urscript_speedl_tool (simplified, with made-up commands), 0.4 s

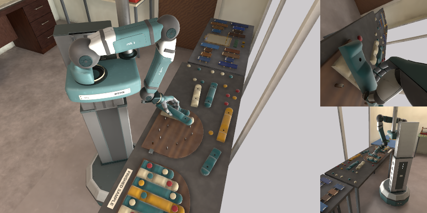R 99 914 787, 44 84 -30, 61 -4 79, 39, tips 15 20 124, 22 75 125, 4 73 125. Base. Camera 997, 2 74 67, 100 -2 0

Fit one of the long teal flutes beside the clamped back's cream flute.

speedl(in_tool([0.000, 0.000, 0.000, 0.00, 0.00, 0.00]), a=5)
rq_move(192)
set_thumb([0.000, 0.000, 0.000])
set_index([0.000, 0.000, 0.000])
set_middle([0.000, 0.000, 0.000])
set_base([0.233, 0.023, 0.516])
